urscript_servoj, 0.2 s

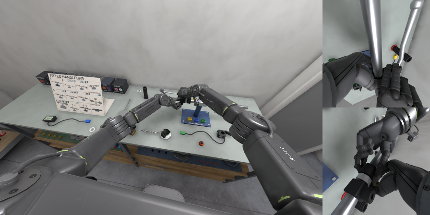R joints 68 11 -80 44 -95 32 103, 717 -36 175, 62 -12 -78, 6 99 -11, 22, tips 13 22 104, 20 56 105, 5 56 105, -8 34 49, -18 33 44. L joints 48 10 -54 54 69 -36 144, 679 -32 168, 59 -81 -1, 0 -1 100, 28, tips 14 -17 104, 20 -57 105, 5 -58 105, -9 -36 47, -18 -35 43. Torso joints 913. Base. Head 11 50. Camera 131 16 719, 63 12 -77, 19 -98 0
servoj([1.1848, 0.1973, -1.4010, 0.7706, -1.6597, 0.5620, 1.7925]) # right
rq_move(186) # right
set_thumb([0.013, 0.022, 0.104]) # right
set_index([0.020, 0.056, 0.105]) # right
set_middle([0.005, 0.056, 0.105]) # right
set_ring([-0.008, 0.034, 0.049]) # right
set_little([-0.018, 0.033, 0.044]) # right
servoj([0.8368, 0.1743, -0.9378, 0.9497, 1.2078, -0.6344, 2.5151]) # left
rq_move(166) # left
set_thumb([0.014, -0.017, 0.104]) # left
set_index([0.020, -0.057, 0.105]) # left
set_middle([0.005, -0.058, 0.105]) # left
set_ring([-0.009, -0.036, 0.047]) # left
set_little([-0.018, -0.035, 0.043]) # left
set_torso([0.913])
set_base([0.000, 0.000, 0.0000])
set_head([0.1862, 0.8679])

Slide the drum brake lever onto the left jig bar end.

servoj([1.1852, 0.1975, -1.4012, 0.7696, -1.6601, 0.5623, 1.7925]) # right
rq_move(234) # right
set_thumb([0.014, 0.036, 0.100]) # right
set_index([0.019, 0.048, 0.103]) # right
set_middle([0.005, 0.049, 0.103]) # right
set_ring([-0.008, 0.035, 0.048]) # right
set_little([-0.018, 0.034, 0.043]) # right
servoj([0.8368, 0.1719, -0.9389, 0.9483, 1.2030, -0.6312, 2.5184]) # left
rq_move(209) # left
set_thumb([0.014, -0.021, 0.104]) # left
set_index([0.020, -0.055, 0.105]) # left
set_middle([0.005, -0.056, 0.105]) # left
set_ring([-0.009, -0.035, 0.047]) # left
set_little([-0.018, -0.035, 0.042]) # left
set_base([0.000, 0.000, 0.0003])
